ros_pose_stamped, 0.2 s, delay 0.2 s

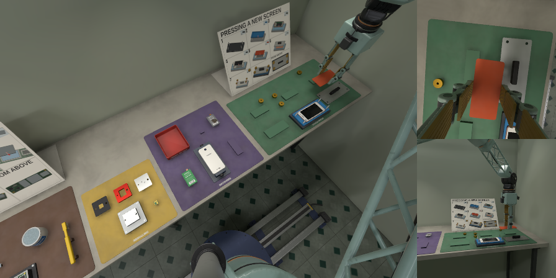R 903 451 91, 2 1 -100, -12 -99 -2, 57. Base. Camera 19 260 742, 28 36 -89, 79 -61 0
pose: {position: {x: 0.9027, y: 0.4509, z: 0.0912}, orientation: {x: -0.998, y: 0.062, z: -0.010, w: 0.008}}
gripper: {position: 0.0569}
base: {forward: 0.0000, left: 0.0000, turn_left: 0.000}

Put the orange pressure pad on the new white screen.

pose: {position: {x: 0.8158, y: 0.4117, z: 0.0865}, orientation: {x: -0.998, y: 0.057, z: 0.001, w: -0.001}}
gripper: {position: 0.0489}
base: {forward: 0.0000, left: -0.0001, turn_left: 0.000}
